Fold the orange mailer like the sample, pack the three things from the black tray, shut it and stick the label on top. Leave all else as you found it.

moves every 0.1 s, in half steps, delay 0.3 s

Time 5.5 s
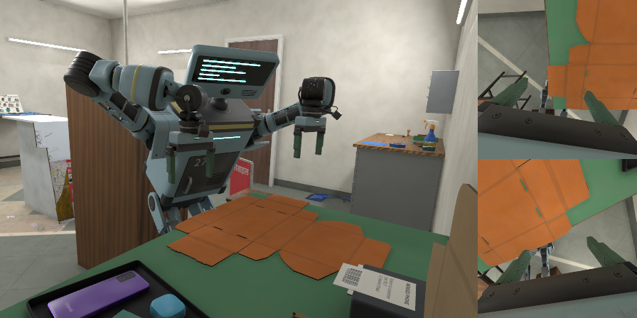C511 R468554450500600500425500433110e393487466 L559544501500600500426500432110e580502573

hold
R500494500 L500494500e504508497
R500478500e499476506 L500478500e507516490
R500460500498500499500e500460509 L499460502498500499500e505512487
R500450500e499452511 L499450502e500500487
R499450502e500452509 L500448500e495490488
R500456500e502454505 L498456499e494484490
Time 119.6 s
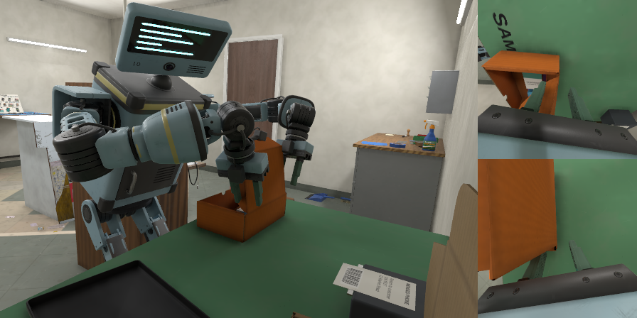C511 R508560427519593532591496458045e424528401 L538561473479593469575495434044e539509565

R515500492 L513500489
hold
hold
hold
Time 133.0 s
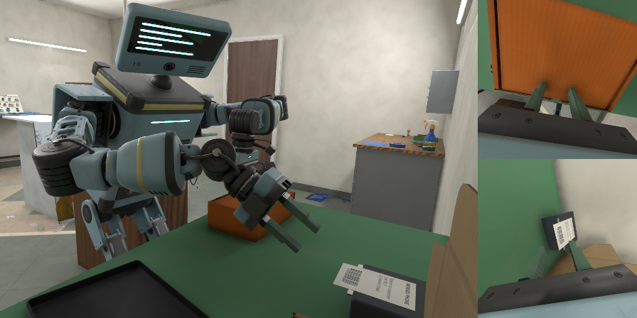C511 R534557371578551463544414474044e415536398 L503570471500600500446500416043e532506541

R515524490 L510468510
R527544478 L523438524
R538542475 L546448545
R543526475 L565478565e525488577
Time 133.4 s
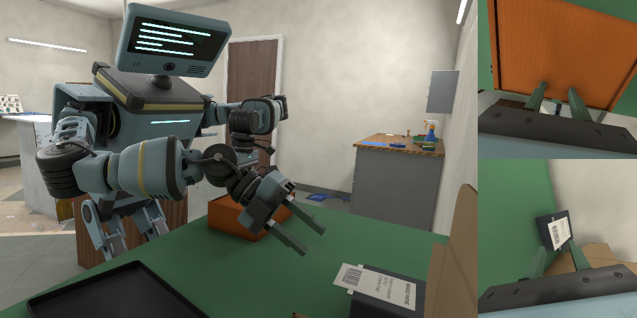C511 R535559370578550462543413474044e416537399 L504567472500600500446500416043e532505542

R541508479 L574494574e524496586
R535494482 L574498574e521504588
R519494490 L572502573e515508585
L570502572e510510583
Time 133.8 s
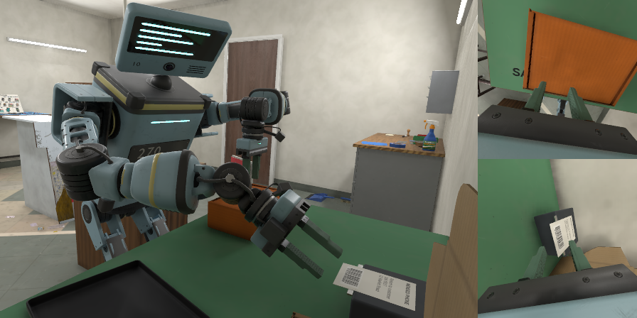C511 R544565365578550463543414474044e426538404 L517560484500600500446500416043e537502558

L567500566e504506573
L556500555
L533500531
L510500510
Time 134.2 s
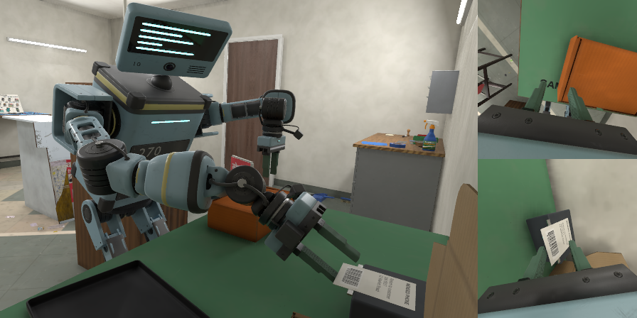C511 R546565364578550463543414474044e429537406 L532560500500600500446500416043e539504576

hold
hold
R500500500
hold
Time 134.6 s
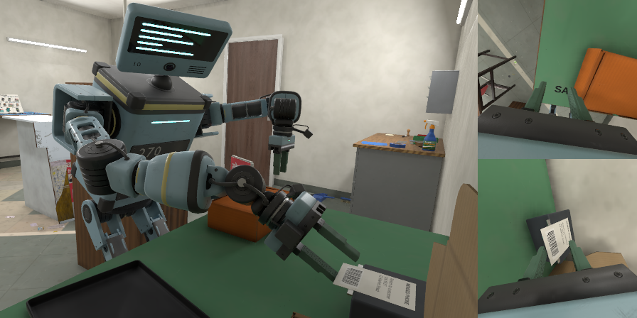C511 R546565363578550462543413474044e429537406 L536560504500600500446500416043e539504581

R500500500500498500460
R500500500500498500460
R501500498500500500465
R500500500
